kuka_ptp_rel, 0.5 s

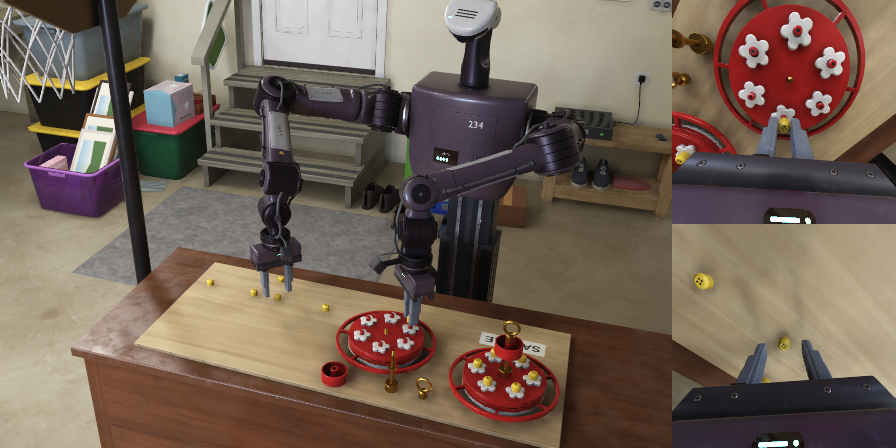R joints 110 50 -128 91 -68 12 80, 513 -322 41, 0 0 -100, 77 -64 0, 45. L joints 105 7 -115 73 -72 21 106, 548 24 85, 0 0 -100, -77 -64 0, 16. Torso joints 826. Base. Camera 1754 374 954, -81 -36 -46, -41 91 1

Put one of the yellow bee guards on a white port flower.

R: PTP_REL {A1 -1.91, A2 -0.20, A3 -0.10, A4 -0.51, A5 1.56, A6 -0.98, A7 0.02}
R: GRIP(32.3)
L: PTP_REL {A1 -1.36, A2 -0.14, A3 -0.37, A4 -0.26, A5 0.91, A6 -1.06, A7 0.14}
L: GRIP(0.0)
